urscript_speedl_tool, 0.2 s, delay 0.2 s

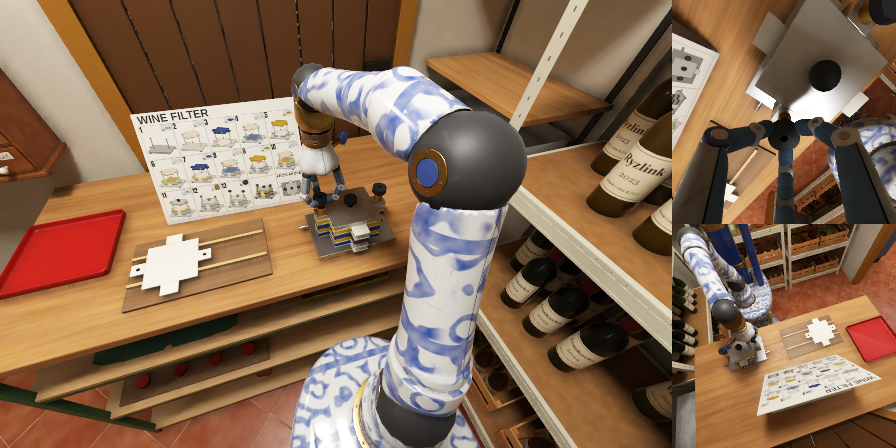R -38 441 489, 1 100 0, 39 0 -92, 27, tips 0 -21 145, 19 11 146, -18 13 146. Base. Camera 594, 0 74 67, 100 0 0

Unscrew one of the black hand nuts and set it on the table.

speedl(in_tool([-0.002, 0.004, -0.022, 0.00, 0.00, 0.00]), a=5)
rq_move(232)
set_thumb([0.000, 0.000, 0.000])
set_index([0.000, 0.000, 0.000])
set_middle([-0.001, -0.005, 0.000])
set_base([0.000, 0.000, 0.00])
